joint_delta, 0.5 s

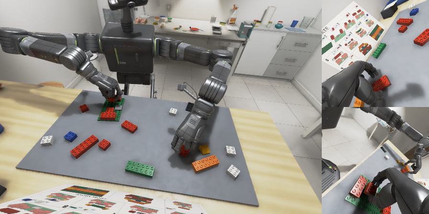R joints 123 42 -100 117 119 -52 -23, 408 -41 67, 0 0 -100, -1 100 0, 27, tips 15 25 124, 23 67 125, 6 67 125, -11 43 56, -22 42 51. L joints 111 51 -92 78 102 -59 -14, 645 273 52, 0 0 -100, -78 62 0, 44, tips 15 -17 124, 24 -76 125, 7 -76 125, -10 -40 66, -22 -39 60. Torso joints 144. Base. Camera 965 172 525, -74 3 -68, -1 100 5

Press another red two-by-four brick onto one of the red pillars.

R480502486516471522504485t501512497i499494499m499493498r500500500l500500500 L491503478506502530497488t500493500i500506500m500505500r500500499l500500500 B500500500
